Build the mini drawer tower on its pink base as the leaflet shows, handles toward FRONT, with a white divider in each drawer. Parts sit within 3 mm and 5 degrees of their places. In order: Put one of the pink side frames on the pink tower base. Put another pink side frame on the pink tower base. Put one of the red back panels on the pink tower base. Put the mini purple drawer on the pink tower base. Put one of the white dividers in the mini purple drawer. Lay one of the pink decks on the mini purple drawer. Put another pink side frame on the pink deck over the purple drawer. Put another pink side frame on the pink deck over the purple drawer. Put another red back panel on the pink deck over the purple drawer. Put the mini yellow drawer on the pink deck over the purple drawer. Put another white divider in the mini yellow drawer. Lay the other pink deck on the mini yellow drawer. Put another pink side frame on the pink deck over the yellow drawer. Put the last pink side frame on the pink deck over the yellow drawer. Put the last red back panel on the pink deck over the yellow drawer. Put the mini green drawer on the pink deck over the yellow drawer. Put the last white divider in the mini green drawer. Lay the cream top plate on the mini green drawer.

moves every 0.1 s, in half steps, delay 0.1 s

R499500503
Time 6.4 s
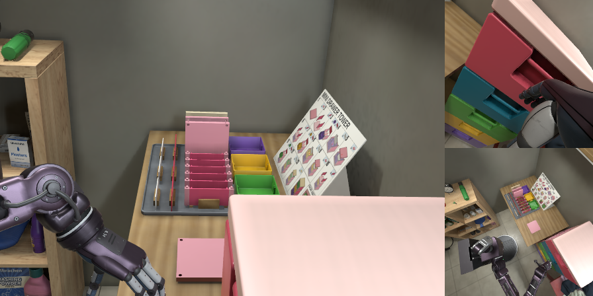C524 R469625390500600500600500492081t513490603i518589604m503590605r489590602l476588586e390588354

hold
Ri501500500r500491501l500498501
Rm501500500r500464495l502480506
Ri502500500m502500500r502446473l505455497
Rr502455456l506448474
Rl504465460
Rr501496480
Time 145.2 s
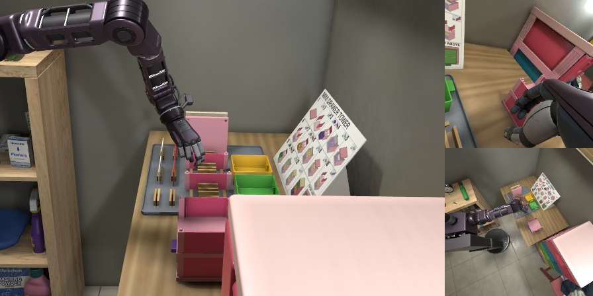C524 R488642541519598504560491421019t513523605i520555605m506555605r492534555l482533550e451550518

R463500619504438494500
R463502619504438494500
R463502618504438494500
R463504618505438496500
R465520614505440496500
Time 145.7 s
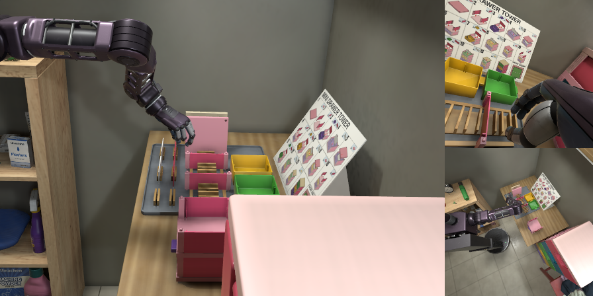C524 R479642572519597516592488463018t512524604i520555605m506555605r492534556l482533550e452563519

R469542606505444496500
R477578579503458497500
R485606547504474498500
R491602521502488499500
R493574505
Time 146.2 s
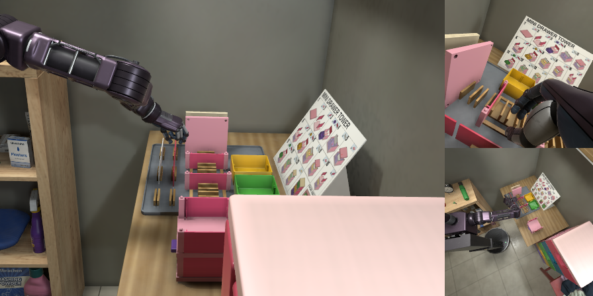C524 R472656595513596526599486502018t512524604i520555605m506555605r492534556l482533550e449588522

R495542498500498500500
hold
hold
hold
hold
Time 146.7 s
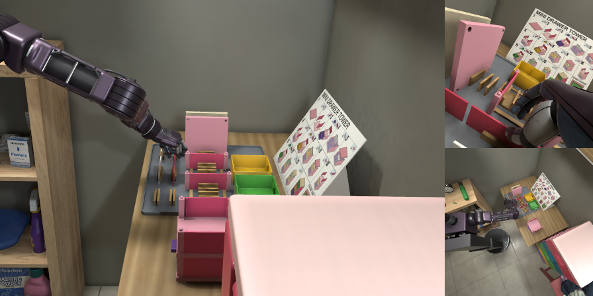C524 R472666595512596526599486505018t512524604i520555605m506555605r492534556l482533550e446596523

hold
R500500500
hold
R499498498
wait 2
R498500501
R498502501
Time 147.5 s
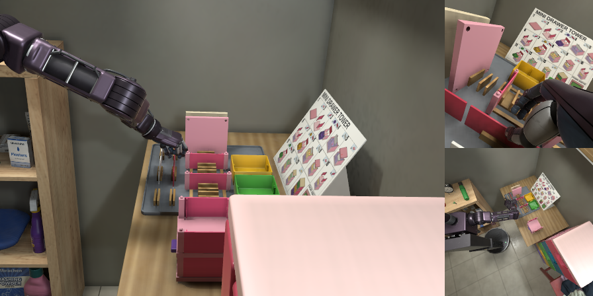C524 R472666595512596526599486505018t512524604i520555605m506555605r492534556l482533550e446596523

R498516501
R497532499
R497540499
R497538499
R497524499
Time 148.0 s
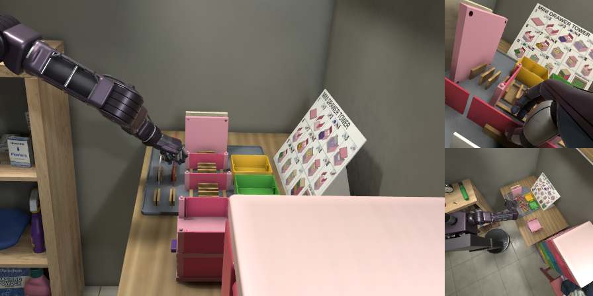C524 R472673595512596526599486505018t512524604i520555605m506555605r492534556l482533550e445600523

R498508501
hold
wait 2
Rt500504500i500496500m500495500
hold
Ri500496500m500495500
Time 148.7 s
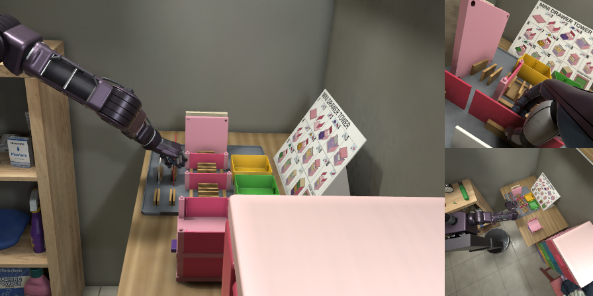C524 R472675595512596526599486505017t512525604i520554605m506554605r492534556l482533550e443602524

Rt500503500i500496500m500495500
Rt500503500i500496500m500495500
Rt500503500i500496500m500495500
Rt500503500i500495500m500495500
Rt500503500i500496500m500496500
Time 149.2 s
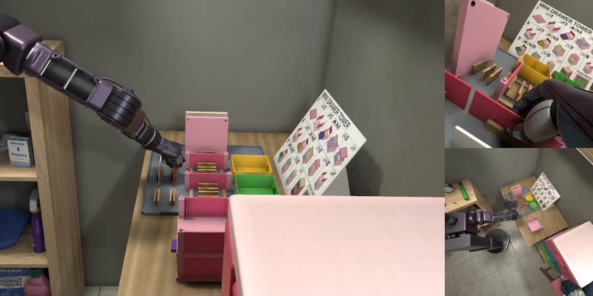C524 R472675595512596526599486505004t513530604i520548605m506546605r492534556l482533550e443602524

Rt500504500i500495500
Rt500502499i500499499
Rt501507498i499498499m499496498r500500498l500500498
Rt501507497m499496497
R498488501t501508498i499497499m499495498r500500497
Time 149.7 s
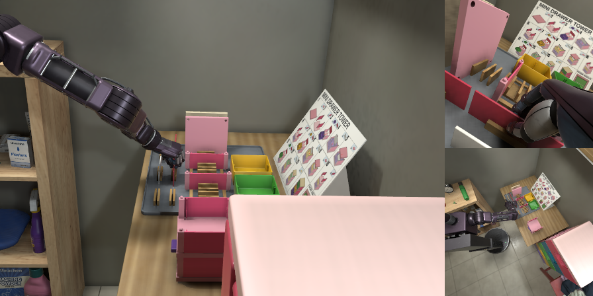C524 R472675595512596526599486505000t513531604i520544605m506543606r492534555l482533550e444602524

R498464501l501500498
R497430493500498500500r500500498
R494400481500496500500r500500498l501500498
R490394454500486500500
R479412420499474498500r500500498l500500498
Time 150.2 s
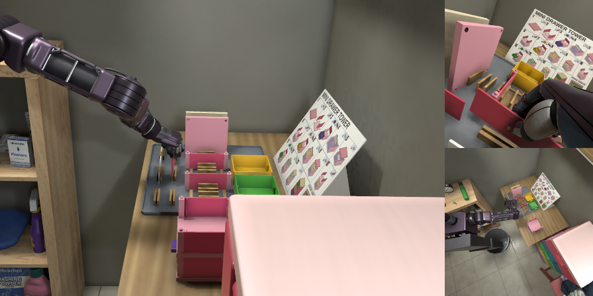C524 R472663593512596527599486506000t513532604i519544605m505543606r492534552l483533547e448592521

R475444419498474501500
R480474452
R492494486499496503500
Rt500507497m500495497r500501499l500501499
hold
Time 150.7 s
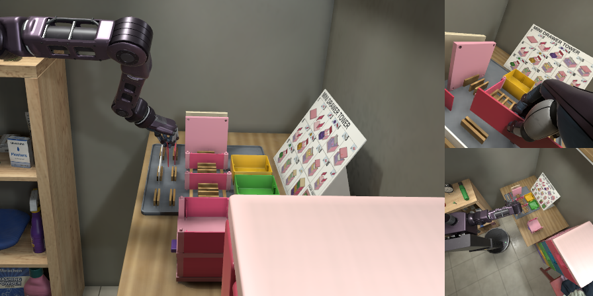C524 R468650580508596528597486520000t513532604i519544605m505543606r492534550l482533545e452561520

B500499499
R498498501 B504495492
Rm499496498r499501499l500501500 B511486480
B519475465
B525466452
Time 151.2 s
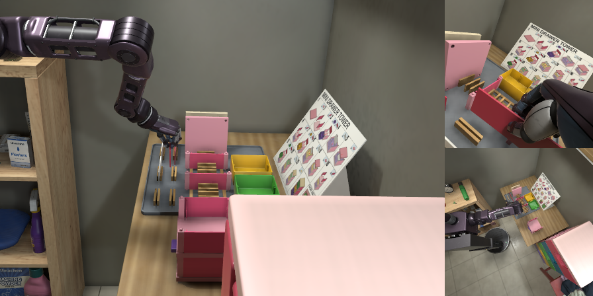C524 R472649577509596528597486517000t513531604i519544605m506542605r492535549l482534544e455561518

B530459442
B534452434
B535449430
B536448428
B535450431
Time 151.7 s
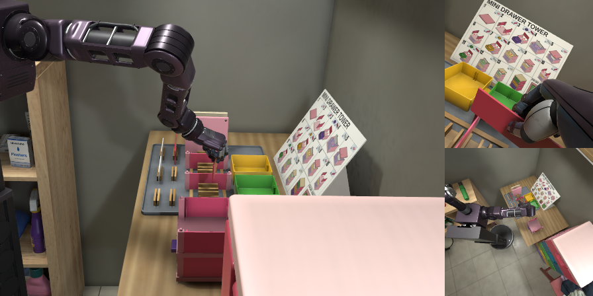C524 R508650555514596525599486495000t513531604i519544605m506542605r491535548l482535544e478561500

B532454436
B528460445
B522469456
B516478468
B509488483
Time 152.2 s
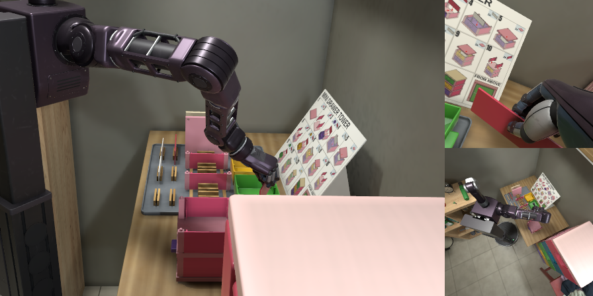C524 R539650524519596521595487473000t513531604i519544605m506542605r491535548l482535544e496561478

hold
hold
hold
hold
hold
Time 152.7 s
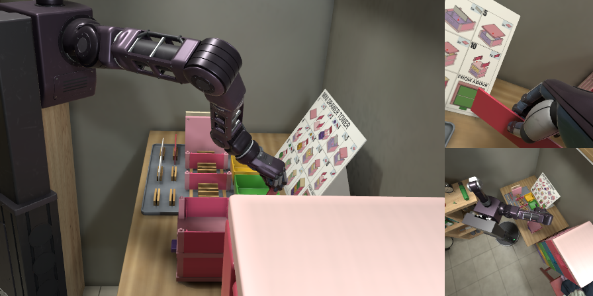C524 R541650520520596520595486471000t513531604i519544605m506542605r491535548l482535544e498561475

hold
hold
hold
R498470501
R494446496500498504500
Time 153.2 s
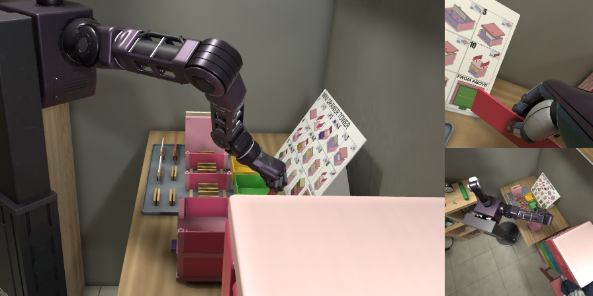C524 R541650520520596521595486471000t513531604i519544605m506542605r491535548l482535544e498561475

R478438479502490521500
R458448457505480537500e469372513
R438460430510472539500e438404472
R424474417512470530500e414450430
R421484420511472511500e402488411
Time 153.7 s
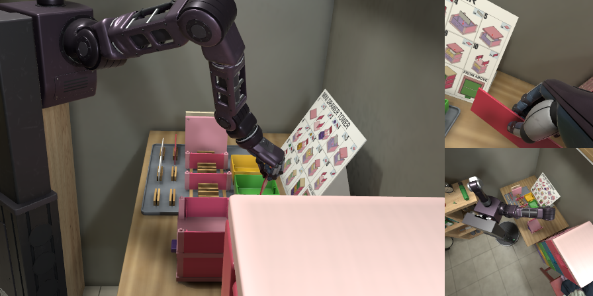C524 R534638512499597525598506482000t513531604i519544605m506542605r491535548l482535544e493537476

R429490434508474492500
R436494446503476481500
R440500449497478473500t499508498
R441508451493478464500
R456518468495484472500
